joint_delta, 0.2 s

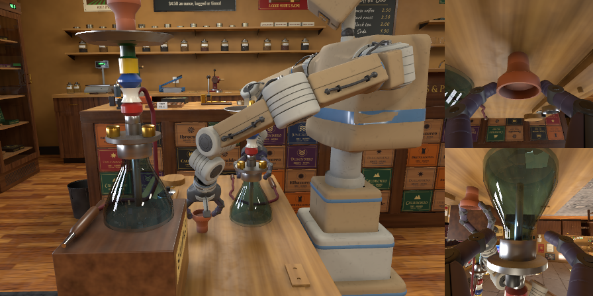R joints 71 35 -116 114 4 -11 -30, 319 20 130, 16 87 -46, -98 18 0, 68, tips 0 -43 146, 0 42 146. L joints 80 30 -111 70 -33 20 -34, 483 149 55, 9 -57 -82, 99 16 0, 53, tips 0 35 146, 0 -34 147. Torso joints 438. Base. Camera 444 1052 462, -3 -97 -22, -100 3 -1

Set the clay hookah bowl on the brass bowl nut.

R500500500500500500500499t500500500 L500500500501500500500483t500462484i500553472 B500500500
